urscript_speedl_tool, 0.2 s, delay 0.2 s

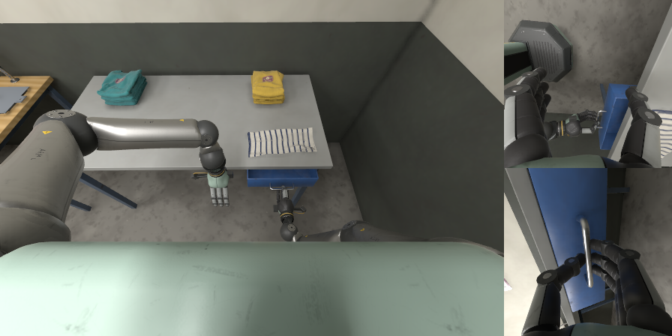R 159 870 366, 2 31 95, 0 95 -31, 3, tips 0 -11 144, 23 10 147, 0 10 147, -23 10 146. L -122 699 304, 0 100 -1, 0 1 100, 122, tips 0 70 145, 23 -69 147, 0 -69 147, -23 -69 147. Base. Head 0 60. Camera 1584, 0 87 49, 100 0 0

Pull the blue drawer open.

speedl(in_tool([0.000, 0.005, -0.015, 0.00, 0.00, 0.00]), a=5) # right
rq_move(255) # right
set_thumb([0.000, 0.000, 0.000]) # right
set_index([0.000, 0.000, 0.000]) # right
set_middle([0.000, 0.000, 0.000]) # right
set_ring([0.000, 0.000, 0.000]) # right
speedl(in_tool([0.000, 0.000, 0.000, 0.00, 0.00, 0.00]), a=5) # left
rq_move(8) # left
set_thumb([0.000, 0.000, 0.000]) # left
set_index([0.000, 0.000, 0.000]) # left
set_middle([0.000, 0.000, 0.000]) # left
set_ring([0.000, 0.000, 0.000]) # left
set_base([0.000, 0.000, 0.00])
set_head([0.00, 0.00])
